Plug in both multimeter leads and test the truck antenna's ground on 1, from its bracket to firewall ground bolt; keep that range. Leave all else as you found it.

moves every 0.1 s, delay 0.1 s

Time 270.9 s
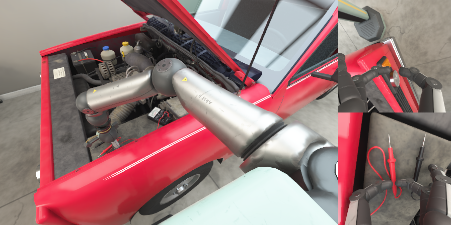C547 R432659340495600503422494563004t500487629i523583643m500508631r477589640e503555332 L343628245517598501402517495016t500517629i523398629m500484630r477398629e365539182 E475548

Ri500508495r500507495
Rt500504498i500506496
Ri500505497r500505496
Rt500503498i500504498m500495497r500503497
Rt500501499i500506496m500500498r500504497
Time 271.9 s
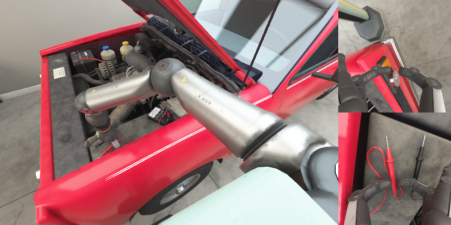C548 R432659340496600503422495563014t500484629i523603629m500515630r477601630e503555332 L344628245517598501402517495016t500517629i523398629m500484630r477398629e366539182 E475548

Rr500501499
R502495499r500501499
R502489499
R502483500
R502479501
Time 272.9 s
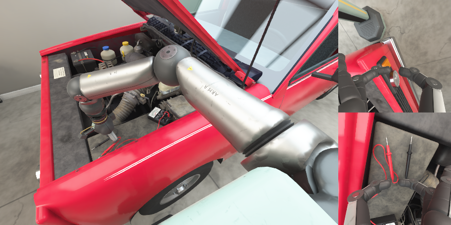C548 R432644342496600503422495563014t500483629i523603629m500515630r477603629e505546333 L344628245517598501402517495016t500517629i523398629m500484630r477398629e366539182 E475548

hold
hold
hold
R509500506502499499500
R518500513503499498500e507495504
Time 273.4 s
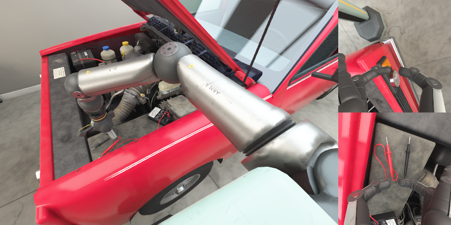C548 R434643343497600504422495562014t500483629i523603629m500515630r477603629e506545334 L344628245517598501402517495016t500517629i523398629m500484630r477398629e366539182 E475548

R526500518504499498500e514494508
R532501521505499498500e518495510
R535502524505499497500e520495510
R538501528506498497500e521495510
R539502528506498497500e520495509
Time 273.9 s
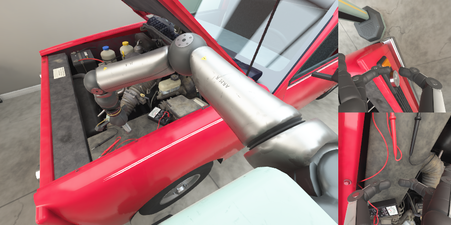C548 R450644356501599514420492560014t500483629i523603629m500515630r477603629e517542339 L343628245517598501402517495016t500517629i523398629m500484630r477398629e366539182 E475548

R539502527506498496500
R536501525506498497500
R533501523505499497500
R528501520504499497500
R524501517504499498500
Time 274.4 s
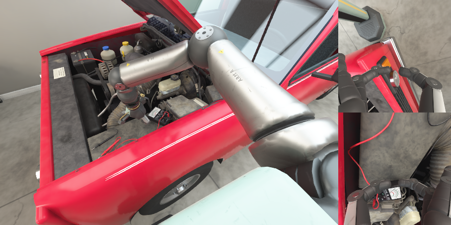C548 R468645370506597523418492557014t500483629i523603629m500515630r477603629e528540343 L343628245517598501402517495016t500517629i523398629m500484630r477398629e365539182 E475548

R520501514503499499500
R516500510502499499500
R510500505
hold
hold
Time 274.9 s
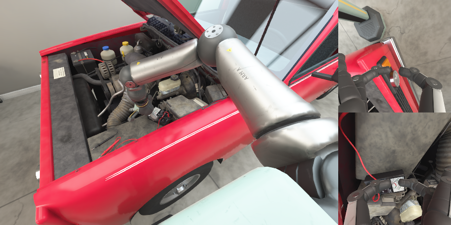C548 R475645374507596526417491555014t500483629i523603629m500515630r477603629e533540345 L343628245517598501402517495016t500517629i523398629m500484630r477398629e365539182 E475548

hold
hold
R502506500
R503512501500501500500e493506499
R503517501
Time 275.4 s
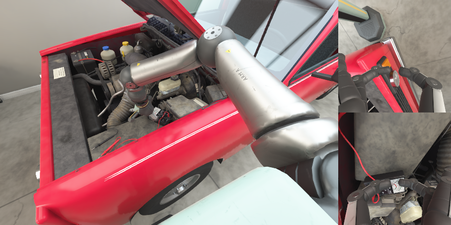C548 R475648375508596526417492556014t500483629i523603629m500515630r477603629e532541345 L343628245517598501402517495016t500517629i523398629m500484630r477398629e365539182 E475548

R502518501
R502519500
R502517500
R501513500
R502510499
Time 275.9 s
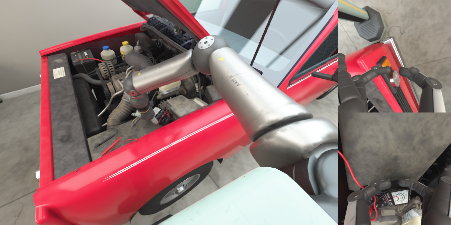C548 R475657375508596526418492556014t500483629i523603629m500515630r477603629e531546345 L343628245517598501402517495016t500517629i523398629m500484630r477398629e365539182 E475548

R502505499
hold
hold
hold
R501499500500501500500
R501499502500503500500
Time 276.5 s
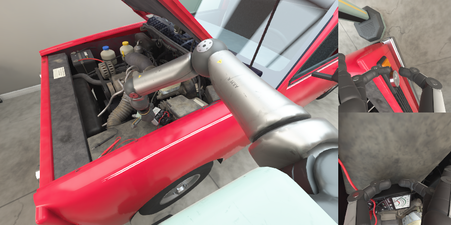C548 R475659375508596526418491556014t500483629i523603629m500515630r477603629e530548345 L343628245517598501402517495016t500517629i523398629m500484630r477398629e365539182 E475548

R502499503500505500500
R502499504500506500500
R502500505500506500500
R502500505500506500500
R502499505500506501500
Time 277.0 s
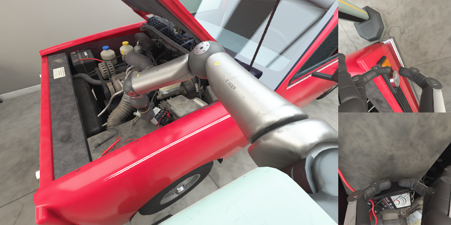C548 R476659378511596525424492565014t500483629i523603629m500515630r477603629e528550344 L343628245517598501402517495016t500517629i523398629m500484630r477398629e365539182 E475548

R501499505500506501500
R502499506500508500500
R501499505500509500500
R501499505500509500500
R502499505500508500500
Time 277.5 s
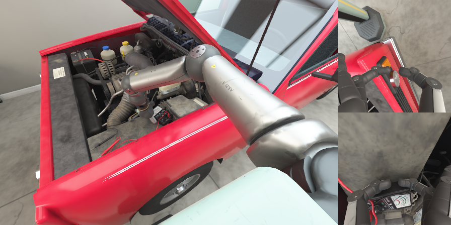C548 R475659381514596523435492575014t500483629i523603629m500515630r477603629e526552343 L343628245517598501402517495016t500517629i523398629m500484630r477398629e366539182 E475548

R502499505501508500500
R502499505501509500500
R502499504500507500500
R502499502500504500500e492501497
Re494499498
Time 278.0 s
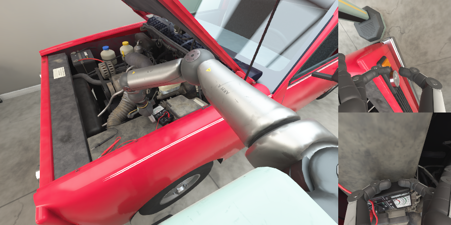C548 R476659384517596521445491583014t500483629i523603629m500515630r477603629e523554342 L343628245517598501402517495016t500517629i523398629m500484630r477398629e366539182 E475548

hold
hold
hold
R501498499
R497492495t500496500m500504500
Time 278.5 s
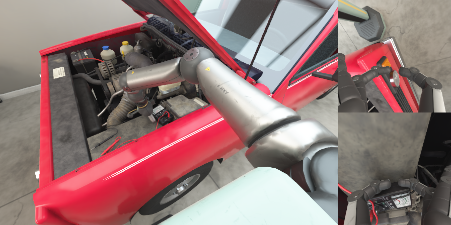C548 R476658384517596522445491583014t500483629i523603629m500515630r477603629e522552342 L343628245517598501402517495016t500517629i523398629m500484630r477398629e366539182 E475548

R492483490500499500500t500493500m500507500
R490474486500496500500t500489500m500510500
R489468483500494501500t500489501m500510500
R488465479501493502500
R488466473503491503500e506473499
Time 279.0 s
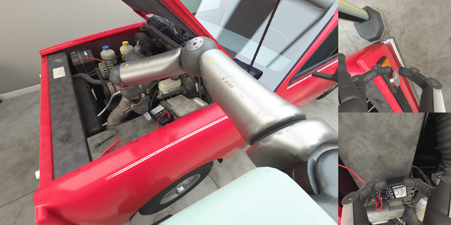C548 R469645376514596524439490578037t500472629i523603629m500526631r477603629e524543342 L343628245518598501402518495016t500517629i523398629m500484630r477398629e366539182 E475548

R487468466505490505500t500498500e511474500
R488471462506490507500e510480500
R487473460506489508500e509482499
R488474461506489508500
R488475463506490507500
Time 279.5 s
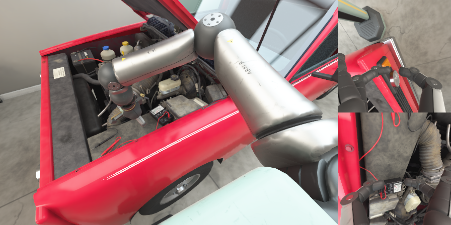C548 R462631358498594534428475564040t500470629i523603629m500528631r477603629e529533342 L343628245517598501402517495016t500517629i523398629m500484630r477398629e365539182 E475548

R490478468505491506500e496480493
R491481471504492505500e494475490
R493484475504494505500e493481491
R495487481503495504500
R497490486502496503500
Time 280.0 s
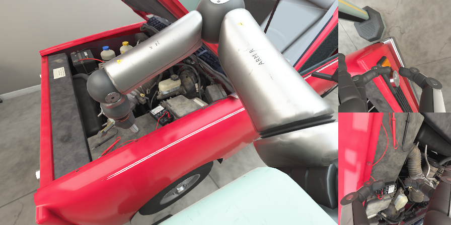C547 R456620343482589542423461550040t500470629i523603629m500528631r477603629e528522339 L343628245517598501402517495016t500517629i523398629m500484630r477398629e366539182 E475548

R499494492
hold
R501499499500499500500
hold
R502500499500500500500
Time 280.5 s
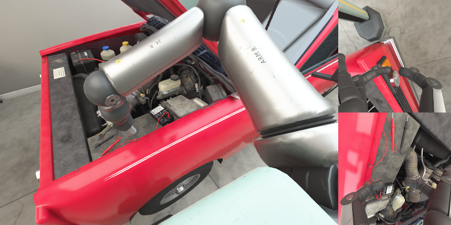C548 R454618340479588542422459547040t500470629i523603629m500528631r477603629e528520338 L343629245517598501402517495016t500517629i523398629m500484630r477398629e365539182 E475548

hold
hold
hold
hold
hold
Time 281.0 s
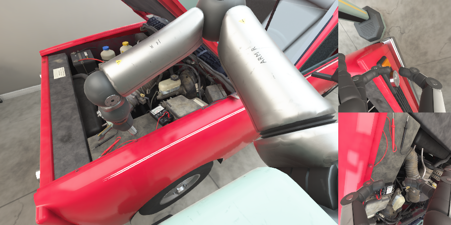C548 R454618340479588542422459547040t500470629i523603629m500528631r477603629e528521338 L343628245517598501402517495016t500517629i523398629m500484630r477398629e365539182 E475548

hold
hold
hold
hold
hold
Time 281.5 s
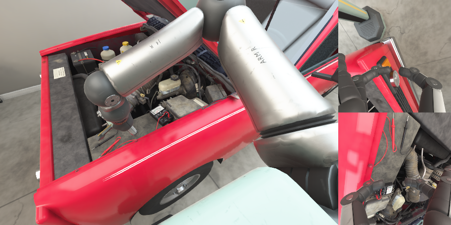C548 R454618340480588542422459547040t500470629i523603629m500528631r477603629e528521338 L343628245517598501402517495016t500517629i523398629m500484630r477398629e365539182 E475548

done
